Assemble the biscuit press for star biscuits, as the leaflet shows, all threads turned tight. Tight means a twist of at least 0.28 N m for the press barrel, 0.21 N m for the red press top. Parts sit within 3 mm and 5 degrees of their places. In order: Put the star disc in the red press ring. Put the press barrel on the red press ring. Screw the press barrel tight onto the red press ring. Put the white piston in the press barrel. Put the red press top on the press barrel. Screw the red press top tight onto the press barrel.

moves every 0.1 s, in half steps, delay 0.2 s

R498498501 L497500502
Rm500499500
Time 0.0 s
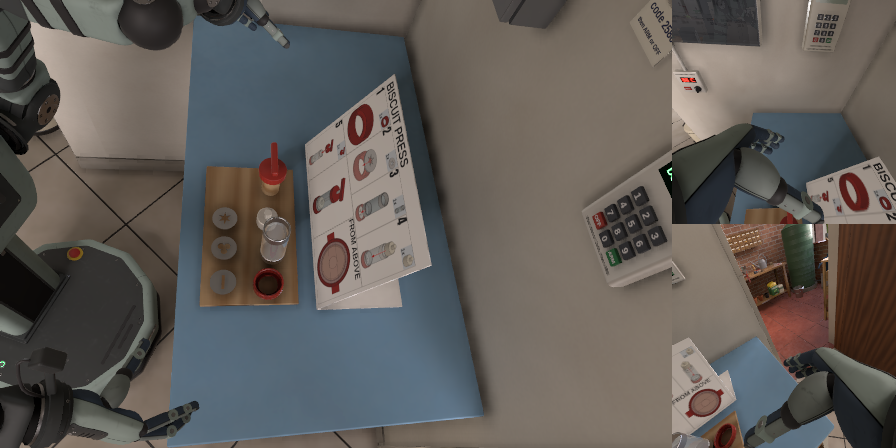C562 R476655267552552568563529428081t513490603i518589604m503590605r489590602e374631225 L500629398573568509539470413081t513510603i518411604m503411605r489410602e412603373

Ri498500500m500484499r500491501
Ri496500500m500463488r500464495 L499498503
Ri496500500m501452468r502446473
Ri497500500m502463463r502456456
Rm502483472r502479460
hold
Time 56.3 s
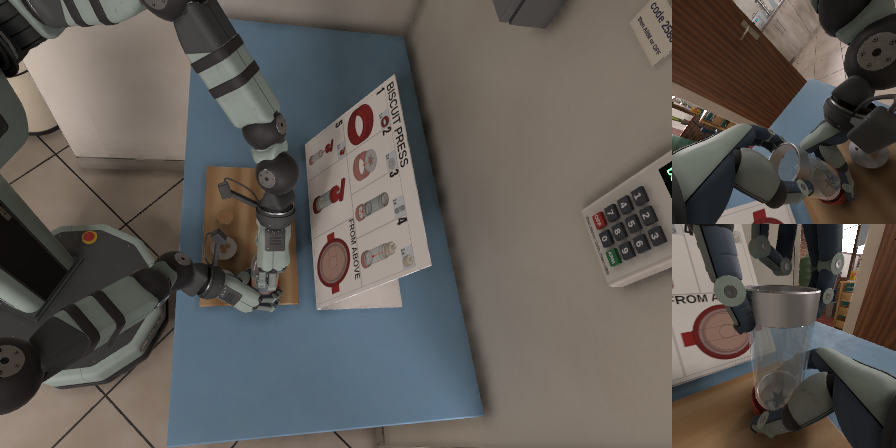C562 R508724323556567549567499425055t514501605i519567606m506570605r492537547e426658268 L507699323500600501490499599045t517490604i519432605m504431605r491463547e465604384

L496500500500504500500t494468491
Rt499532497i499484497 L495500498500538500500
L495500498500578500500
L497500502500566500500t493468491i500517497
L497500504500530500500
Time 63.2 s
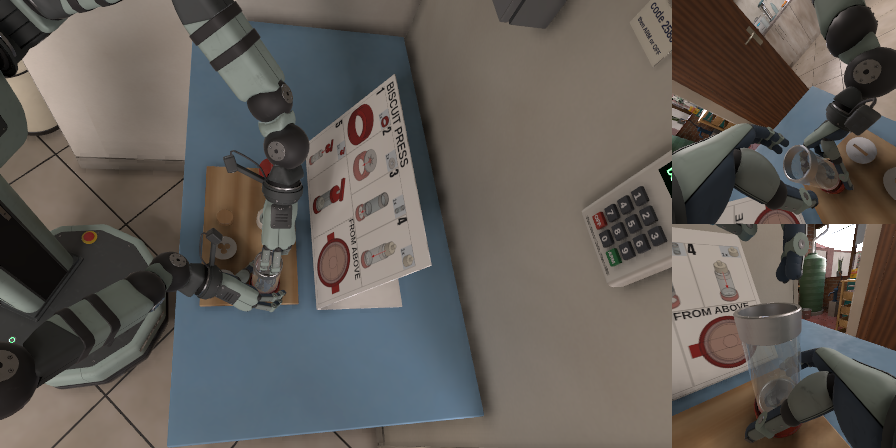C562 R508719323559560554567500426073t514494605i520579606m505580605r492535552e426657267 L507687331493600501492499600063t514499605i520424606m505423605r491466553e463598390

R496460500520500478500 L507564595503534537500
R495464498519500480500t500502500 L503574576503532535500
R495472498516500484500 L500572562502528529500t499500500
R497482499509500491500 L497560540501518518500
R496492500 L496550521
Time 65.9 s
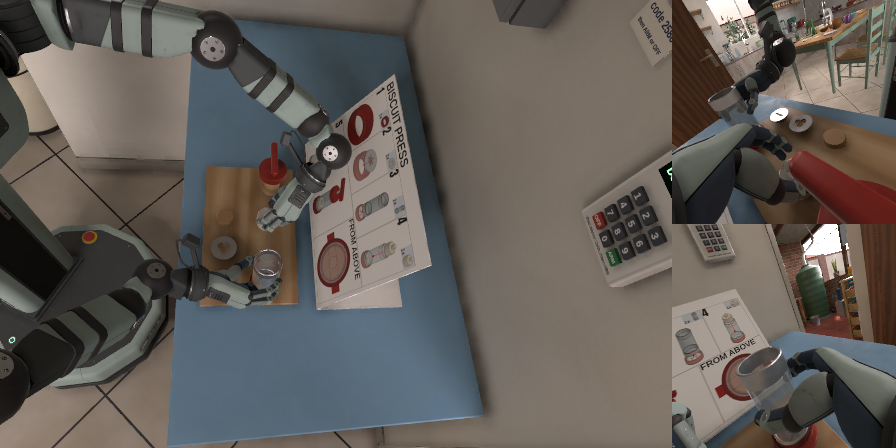C562 R506707323570535563567500426050t513507604i520569605m505569606r492534555e426651264 L506717362458590513528500596036t513484604i520435606m505436605r491466555e475641401

Rm499482495 Lt500499500i500501500m500501500r500500501
Rt502537490i498480497m499481495r500500498
Rr500500498 Lm500498501
Ri498481496r500500498
L496498497t500499500i500502500m500501500
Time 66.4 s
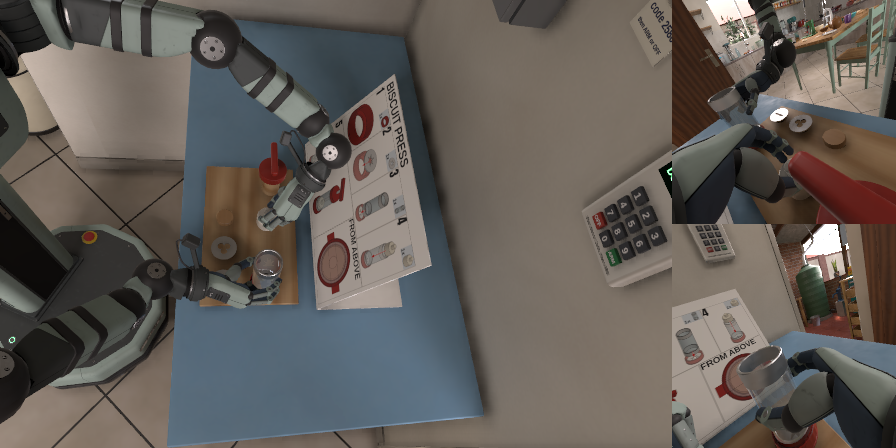C562 R506707323570535563567500426047t513509605i521569605m505569605r492534552e426652264 L506716362458590513528500596026t513479604i520440605m505440605r492466556e475641401

Rr500500498 Lt500495500i500505500m500504500
L498498497i500505500
Lt500496500i500505500m500504500
Rt502537489r500501498 Lt500496500i500506500m500504500
Li500506500m500504500
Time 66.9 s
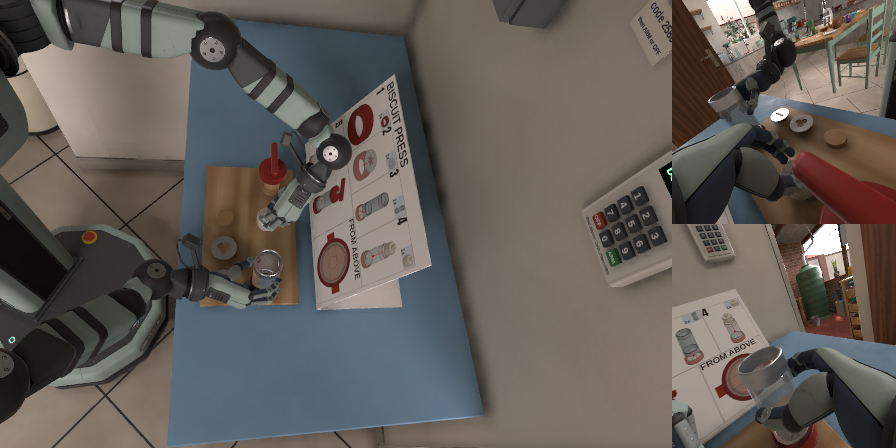C562 R506707323570535563567500426047t513509605i520568605m505569605r492534549e426652264 L507716361458590512527500596021t513477604i520444605m505443605r492466556e475641401

Lt500497500i500506500m500504500
Lt500496500i500506500m500505500
L496494500t500496500
L495474498t500501500i500501499m500505500
L495450496500496500500t500495498i499504498m500502499
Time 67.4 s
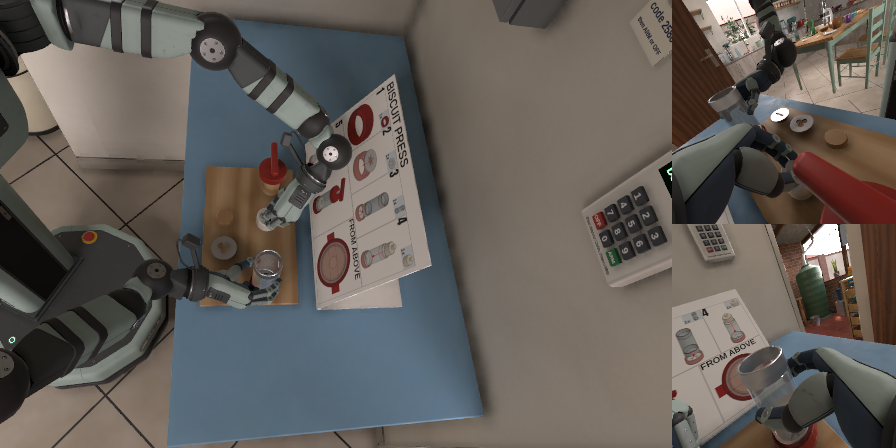C562 R506707323570535563567500426047t513509605i520568605m505569605r492535547e426652264 L507716361458590513528500596011t513474605i521451606m505449605r492466556e475642401

L496426481500482500500t501486495i498508497m500505497r500500498
L496408468500466500500t503477491i498511496m499507495
L495400457500454500500t503477491i497512496m499509495r500500497
L496400452500448500500
L497408449498448501500r500500498
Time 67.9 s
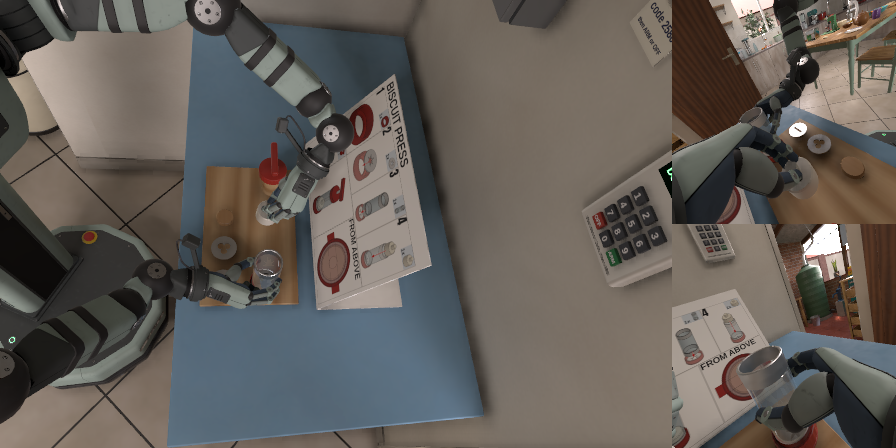C562 R506707323570535563567500426047t513509605i520568605m505569605r492535547e426652264 L507699356456590505510500600007t512472604i521453605m505450605r492466554e474626404

L495420446498448501500t503480492m500510496r500500498e470434521
L496436431500448500500i498512495r500500498
L497452417500450500500
L498478414500456500500r500500498
L498502426499462498500
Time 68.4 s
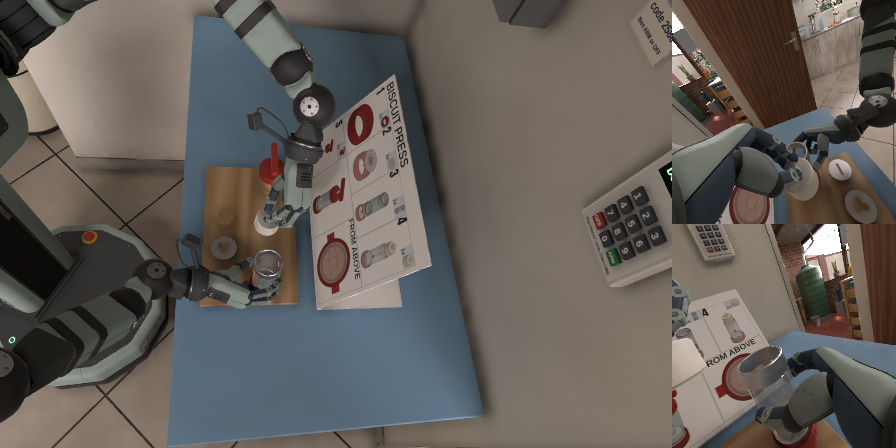C562 R506707323570535563567499426047t513509605i520569605m505569605r492535547e426652264 L507679341458590484465500594007t512471604i520453606m504450605r492466551e466604409

L498518451499476498500
L498524476500490500500r500499498
L498516492
hold
Lt502480492m500512494r499499499
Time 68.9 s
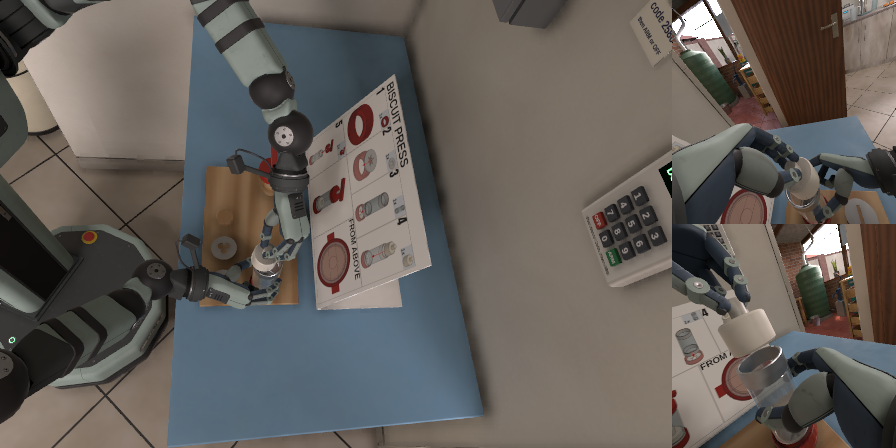C562 R506707323570535563567500426047t513509605i520568605m505569605r492535547e426652264 L507680324464590473440500580006t513471604i521455605m504450605r492465549e465602402

hold
hold
hold
Lt500488496i498504498m501511495
L500500500
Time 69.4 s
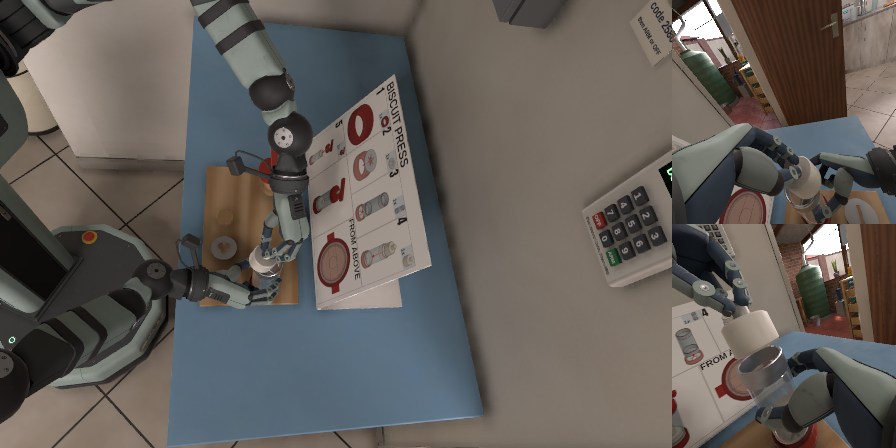C562 R506707323570535563567500426047t513509605i520568605m505569605r492535547e426652264 L507680324464590473440500580003t513469603i520457604m503449605r491464547e465602402

hold
Li499505498
hold
hold
L497498502504500486500
